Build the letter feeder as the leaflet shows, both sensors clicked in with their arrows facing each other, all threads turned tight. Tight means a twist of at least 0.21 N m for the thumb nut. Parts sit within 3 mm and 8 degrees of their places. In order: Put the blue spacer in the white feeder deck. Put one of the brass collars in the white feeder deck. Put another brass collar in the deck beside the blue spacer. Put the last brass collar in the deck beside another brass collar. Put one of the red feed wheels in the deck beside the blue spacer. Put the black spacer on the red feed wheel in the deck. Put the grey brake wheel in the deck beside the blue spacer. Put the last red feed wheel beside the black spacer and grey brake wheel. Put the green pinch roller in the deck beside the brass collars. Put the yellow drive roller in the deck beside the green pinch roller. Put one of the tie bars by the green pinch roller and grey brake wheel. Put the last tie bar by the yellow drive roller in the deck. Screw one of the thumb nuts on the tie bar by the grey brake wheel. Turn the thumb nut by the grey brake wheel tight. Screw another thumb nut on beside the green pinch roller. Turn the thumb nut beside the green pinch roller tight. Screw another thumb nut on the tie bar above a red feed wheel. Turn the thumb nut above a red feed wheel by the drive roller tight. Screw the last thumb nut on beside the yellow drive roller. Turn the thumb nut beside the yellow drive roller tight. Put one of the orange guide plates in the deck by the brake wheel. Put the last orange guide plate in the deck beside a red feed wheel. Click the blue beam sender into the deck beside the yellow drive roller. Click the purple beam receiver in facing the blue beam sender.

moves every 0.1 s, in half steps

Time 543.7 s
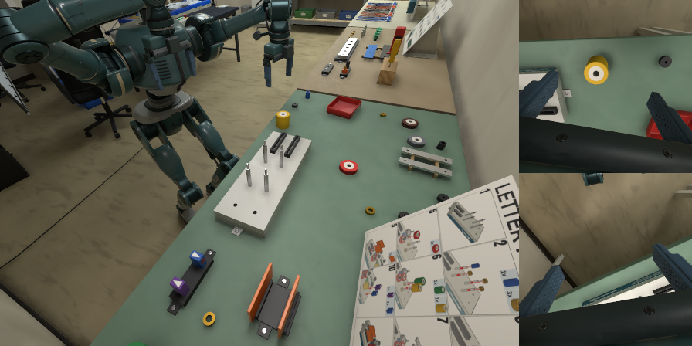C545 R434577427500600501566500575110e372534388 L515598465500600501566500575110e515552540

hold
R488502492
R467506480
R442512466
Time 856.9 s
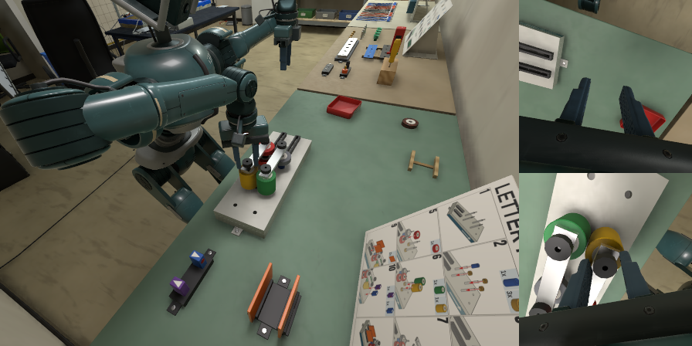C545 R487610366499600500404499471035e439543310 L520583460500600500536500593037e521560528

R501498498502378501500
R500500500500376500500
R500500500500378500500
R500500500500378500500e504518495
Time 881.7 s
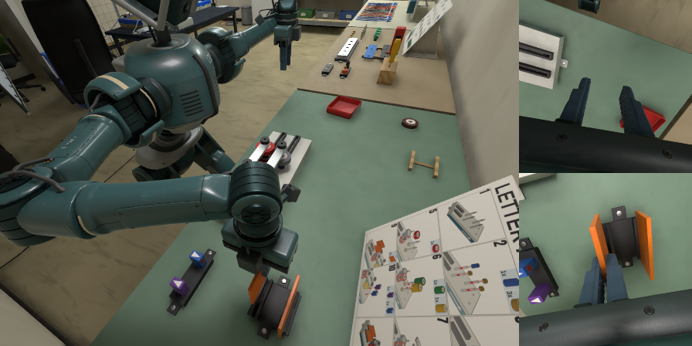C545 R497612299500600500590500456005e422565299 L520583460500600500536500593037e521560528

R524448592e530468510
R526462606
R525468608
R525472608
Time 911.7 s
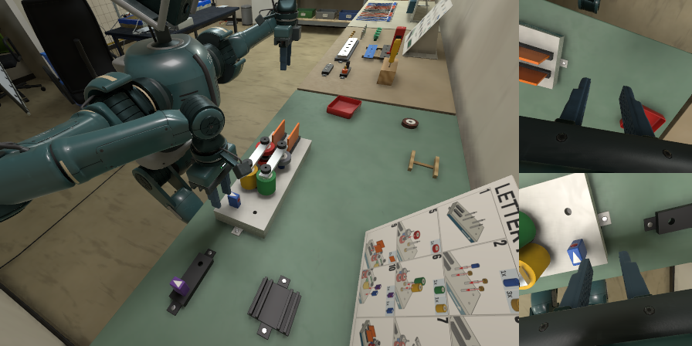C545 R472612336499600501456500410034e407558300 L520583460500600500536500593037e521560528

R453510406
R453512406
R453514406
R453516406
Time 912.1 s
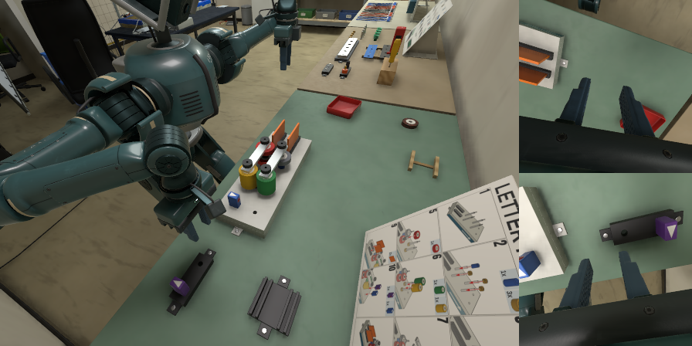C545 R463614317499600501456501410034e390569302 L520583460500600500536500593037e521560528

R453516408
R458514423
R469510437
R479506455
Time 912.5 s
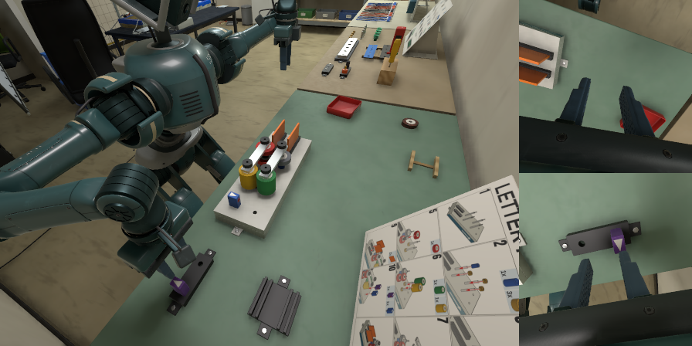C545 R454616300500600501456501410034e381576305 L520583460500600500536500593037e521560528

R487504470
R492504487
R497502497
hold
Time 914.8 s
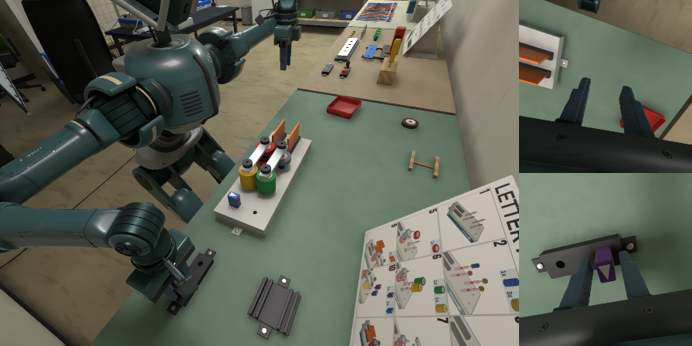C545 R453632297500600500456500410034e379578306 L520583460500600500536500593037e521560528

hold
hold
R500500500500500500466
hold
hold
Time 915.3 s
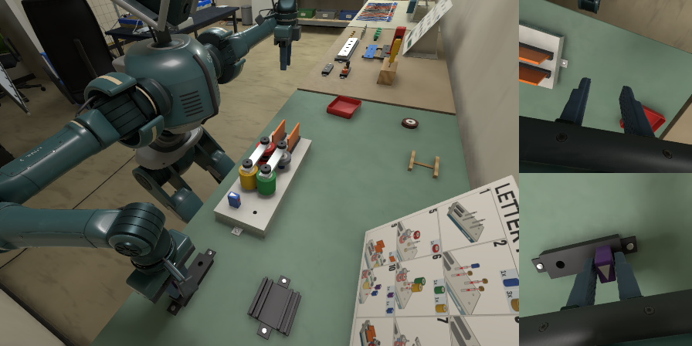C545 R453632297500600500456500410019e379578306 L520583460500600500536500593037e521560528

hold
hold
hold
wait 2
R500476500
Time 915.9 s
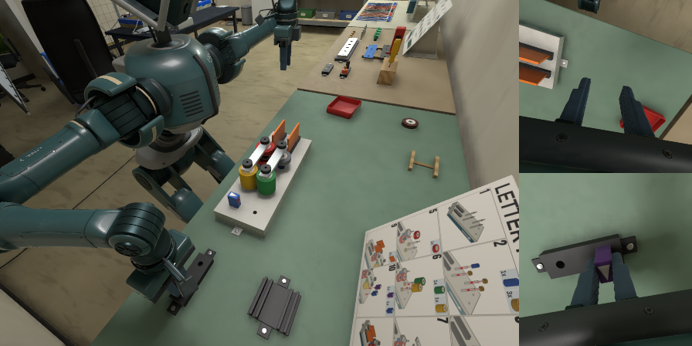C545 R453631297499600500456500410017e379578306 L520583460500600500536500593037e521560528

R503452503
R515434518
R533434534
R551452555
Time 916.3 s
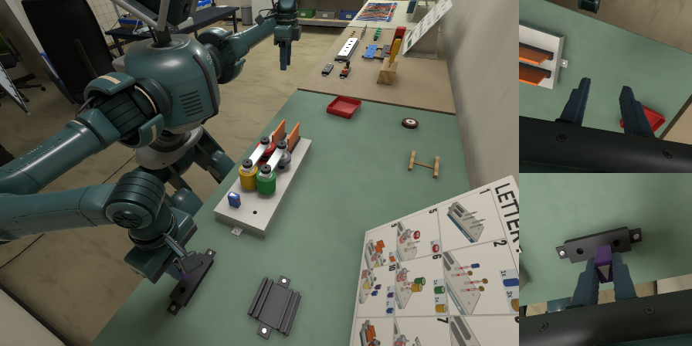C545 R457618302500600499456499410017e382576304 L520583460500600500536500593037e521560528

R562476572502500501500e561454481
R568492580e568448481
R568496580e577446486
R568502580e584452490
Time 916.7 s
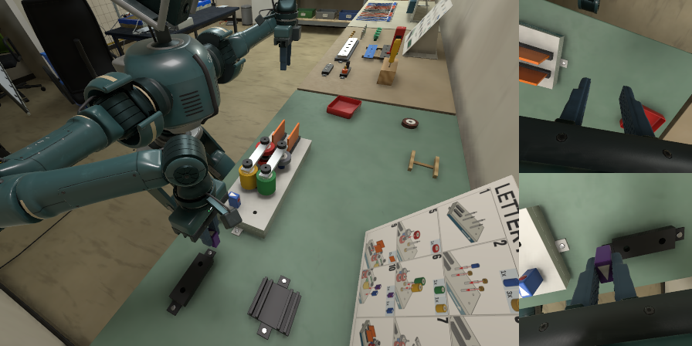C545 R469617316499600500456499410017e397565300 L520583460500600500536500593037e521560528

R570502581501498498500e588452496
R570502581
R568502580
R559504568
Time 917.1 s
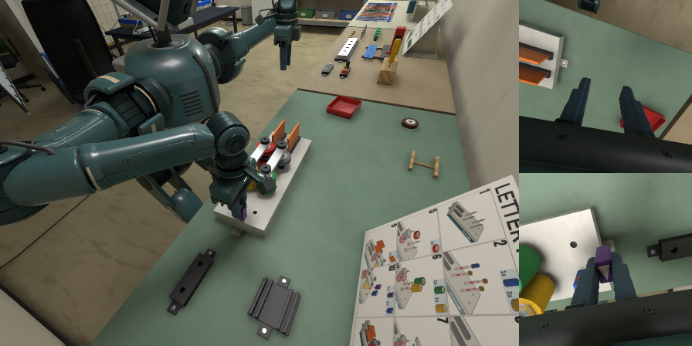C545 R485617335499600500456499410017e417556301 L520583460500600500536500593037e521560528

R547502554
R532502536
R521500524
R509500511
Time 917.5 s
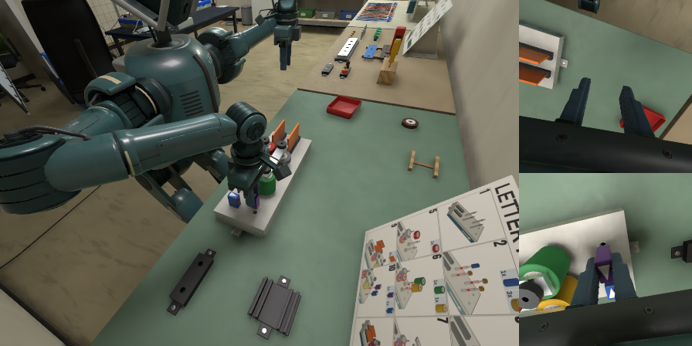C545 R491617342499600500456500410017e428553303 L520583460500600500536500593037e521560528

R503500503
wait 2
R500500500
R500502500
R499514502502502501500
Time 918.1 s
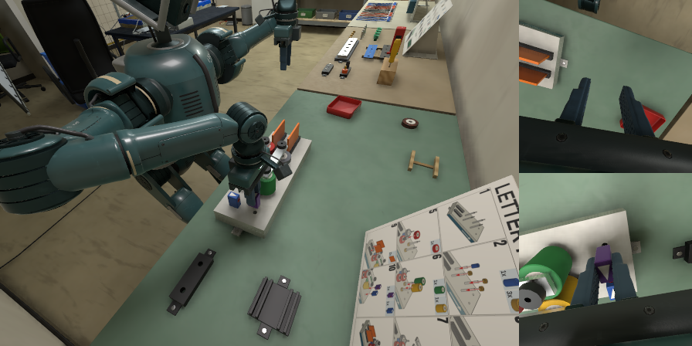C545 R491618342499600500456500410017e429553303 L520583460500600500536500593037e521560528

R499524502
R499524502
R498516499e502498501
R500510500
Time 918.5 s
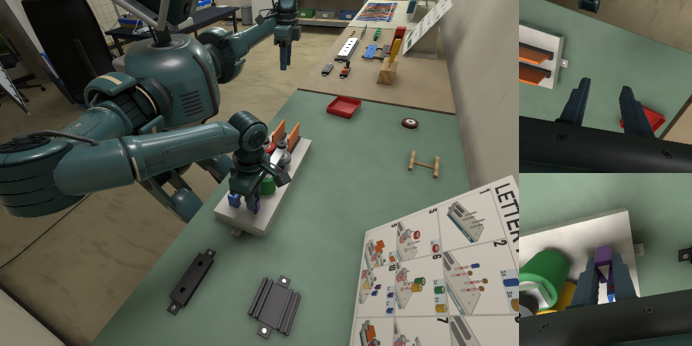C545 R491622342499600501455500410017e429554303 L520583460500600500536500593037e521560528

R500506500
R500508500
R500508500
R500508500
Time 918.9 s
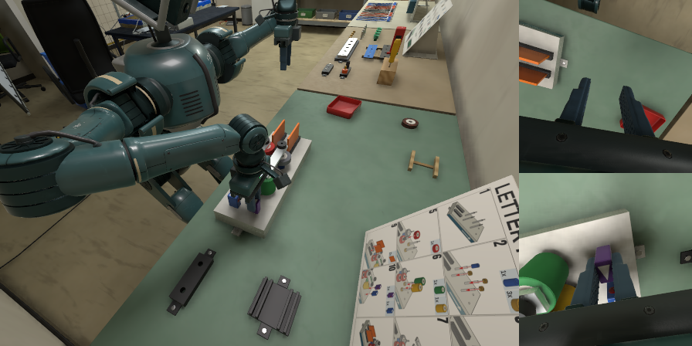C545 R491623342499600501455500410017e430554303 L520583460500600500536500593037e521560528

R500506500
R500504500
hold
hold
hold
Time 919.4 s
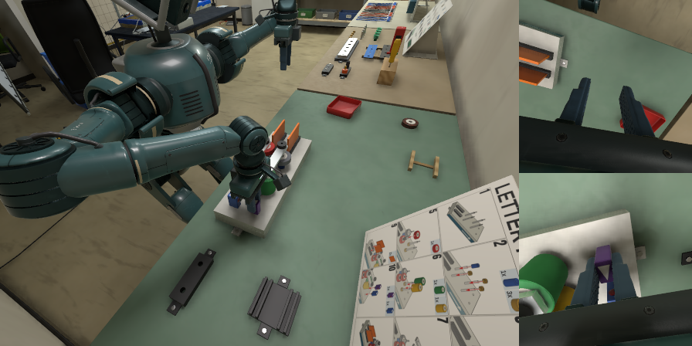C545 R491624342499600501455500410017e430555303 L520583460500600500536500593037e521560528

R499504502
R497508501497500501500
R497512501
R497514501
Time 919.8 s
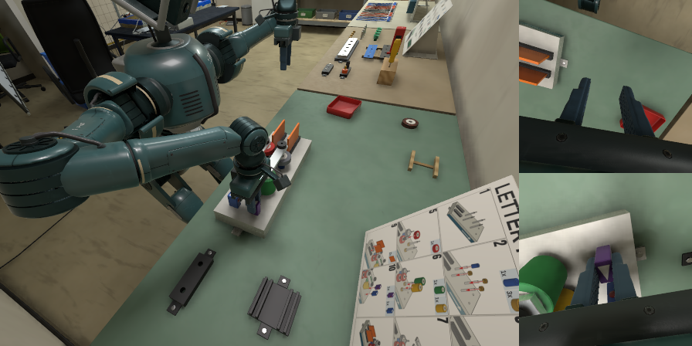C545 R491625342499600499455499411017e431555303 L520583460500600500536500593037e521560528

R497516501
R497520501
R497522501
R497522501
hold
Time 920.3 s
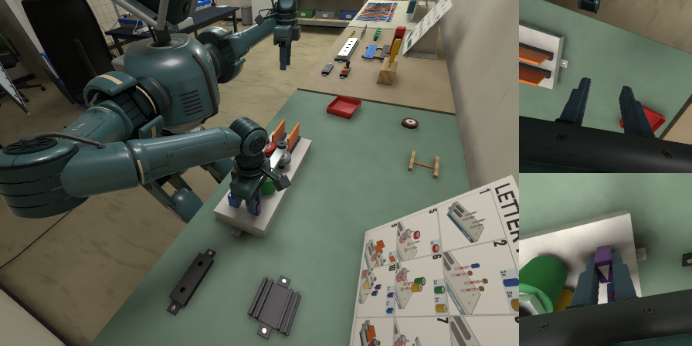C545 R491626342499600499455499410017e431555303 L520583460500600500536500593037e521560528

hold
R497516501501500503500
R497508501503500503500
R499504502
R499502502
R499500502
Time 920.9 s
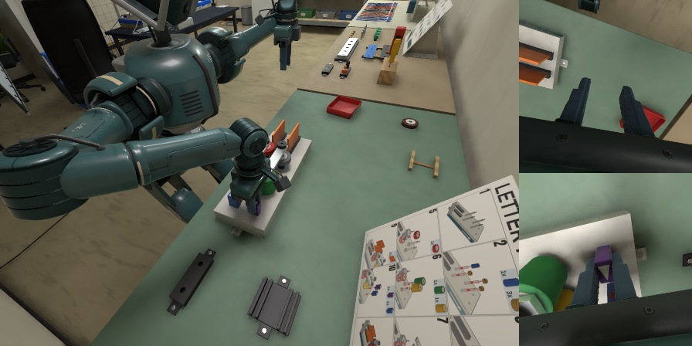C545 R491626342499600500455500410017e430556303 L520583460500600500536500593037e521560528

R499498502
hold
hold
R499500502
hold
R499502502
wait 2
R499502502501500503510
hold
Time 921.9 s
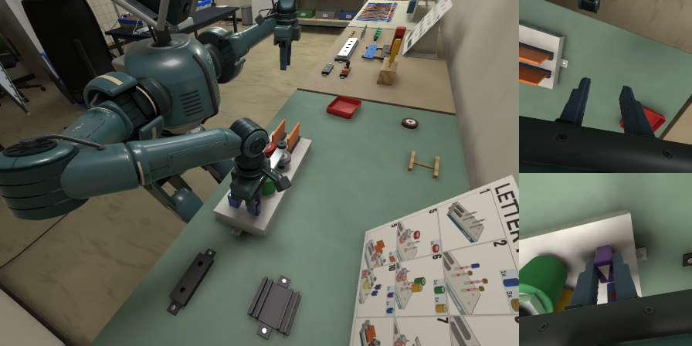C545 R491626342499600501455500410018e430556303 L520583460500600500536500593037e521560528

hold
hold
hold
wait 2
R500474500
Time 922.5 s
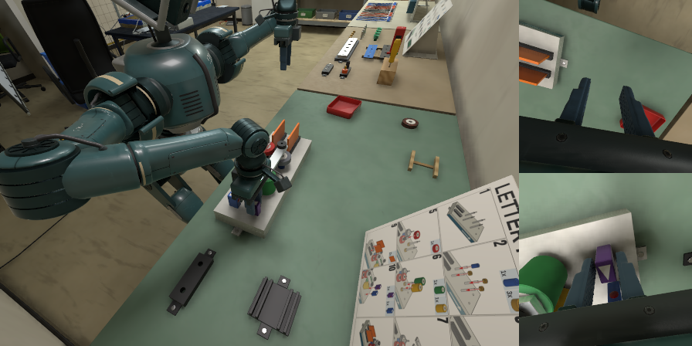C545 R491626343498600501455500410027e431556303 L520583460500600500536500593037e521560528

R500450500498496499500
R498440499498480499500
R496448499500460500500
R492460499502444501500
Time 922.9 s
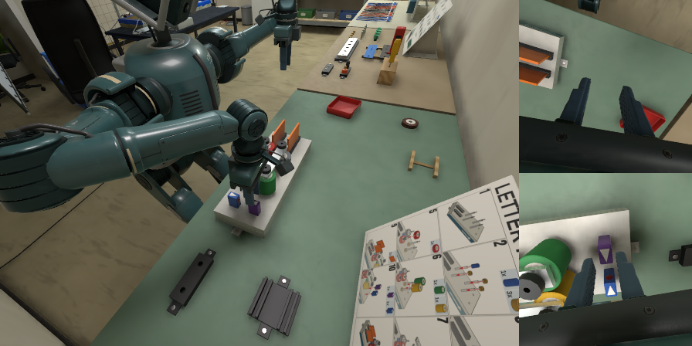C545 R491615343498600500469500405027e429552303 L520583460500600500536500593037e521560528

R489470501500434500500e487492500
R485476499500428500500e487496500
R485478499500428500500e487498500
R484478499499428502500
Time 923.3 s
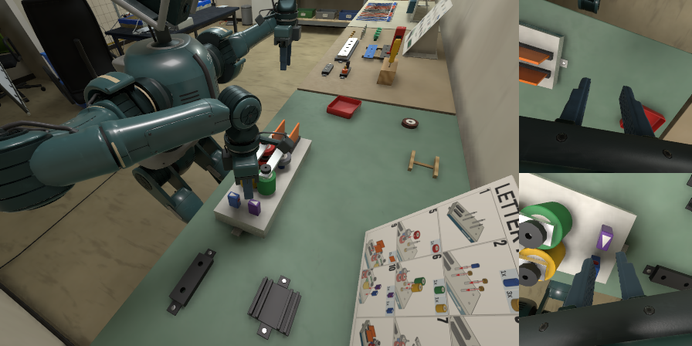C545 R489610342499600500512500401027e426552303 L520583460500600500536500593037e521560528

R483478501499430502500
R483480501500430500500
R482482498500430500500
R482480498500428500500
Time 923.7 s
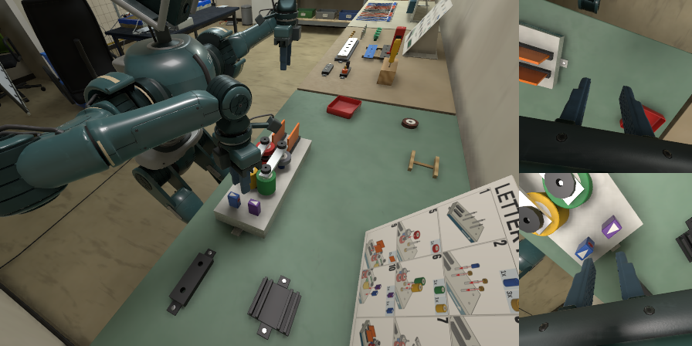C545 R485605342499600499560500420027e422553302 L520583460500600500536500593037e521560528

R483480501500428500500e484500499
R481480500500428500500e483496501
R481482500499430502500
R481480500499430502500
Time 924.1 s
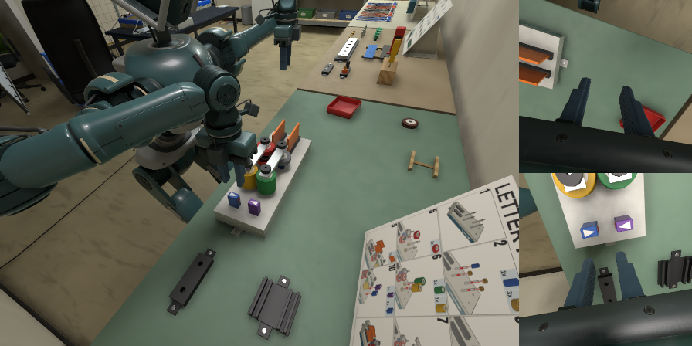C545 R481601342500600499594499466027e419553302 L520583460500600500536500593037e521560528

R481482500499430502500
R479480499500428500500
R481482500502428501500
R482482498501428503500
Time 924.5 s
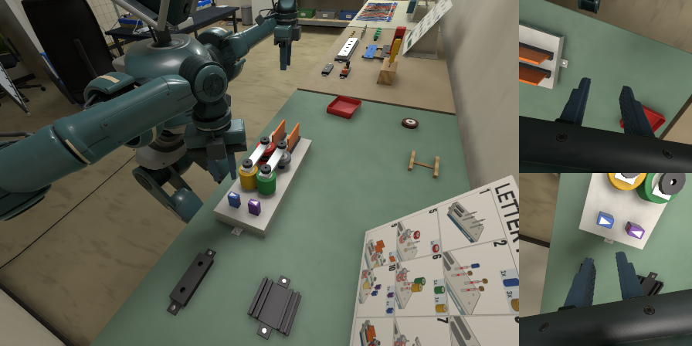C545 R476597342501600499598500517027e415555301 L520583460500600500536500593037e521560528

R482482498499430502500e485500499
R479482499500430500500e483500501
R479482499500430500500e484504499
R479482499499428502500e488506498
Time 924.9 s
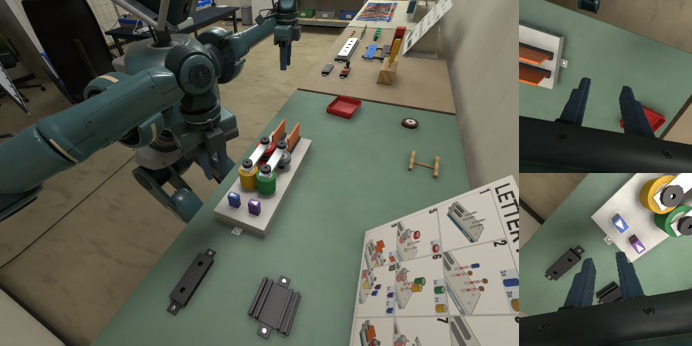C545 R472593342501600499577500564027e412556301 L520583460500600500536500593037e521560528

R481482500499428502500e488504498
R481482500500430500500e487504500
R478482501500428500500e487504500
R479482499499428502500e490504499
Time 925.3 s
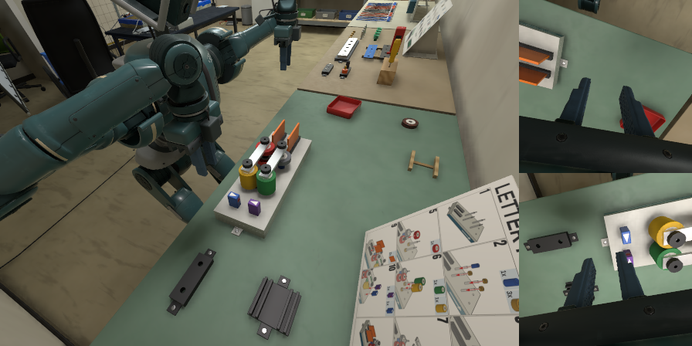C545 R468589342501600500535500594027e409557300 L520583460500600500536500593037e521560528

R479482499499430502500e492504499
R479482499499430502500e489502501
R481482500500430500500
R484484499500440500500
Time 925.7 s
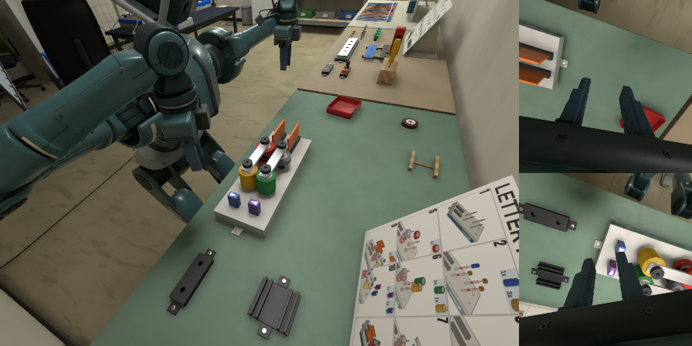C545 R464586342500600500490500600027e407557300 L520584460500600500536500593037e521560528

R487488500499452502500
R489492501499466502500
R494496500500478500500
R496498499500490500500
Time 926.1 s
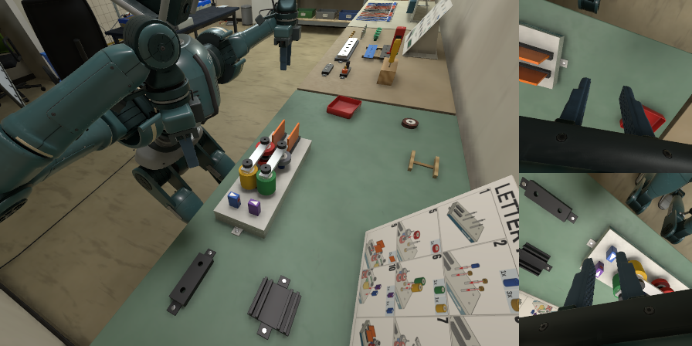C545 R461583341500600500458500591027e406558300 L520583460500600500536500593037e521560528

hold
hold
hold
hold
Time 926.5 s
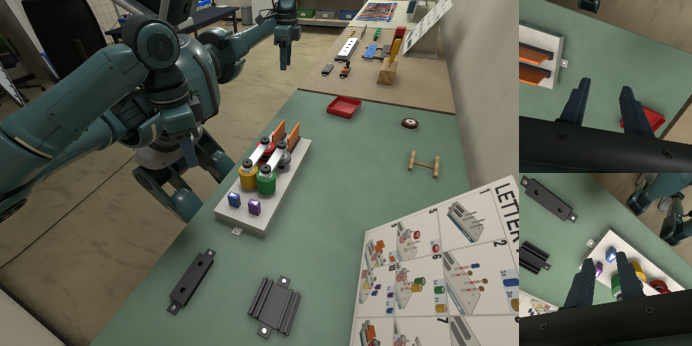C545 R461583341500600500457500590027e406558300 L520583460500600500536500593037e521560528

hold
hold
hold
hold
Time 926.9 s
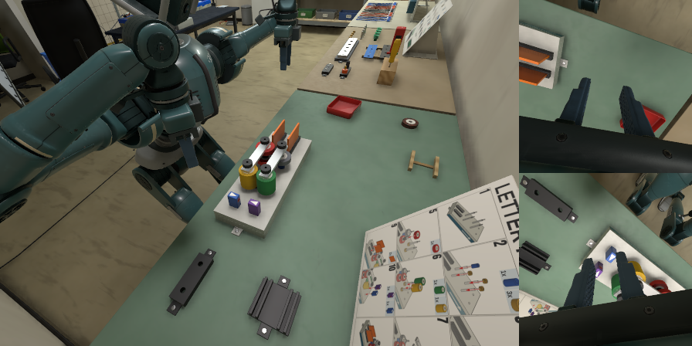C545 R461583341500600500457500590027e406558300 L520583460500600500536500593037e521560528

done
